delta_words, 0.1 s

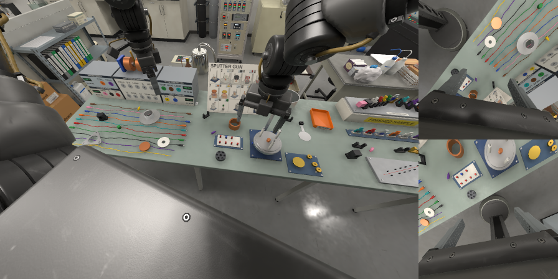R 157 348 304, 0 100 0, 91 0 -41, 110. L -209 322 482, 0 100 0, -38 0 93, 92. Base. Camera 1547, 0 82 57, 100 0 0

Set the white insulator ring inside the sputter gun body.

R right 0 L left 9 down 49 near 4 tipaway 0
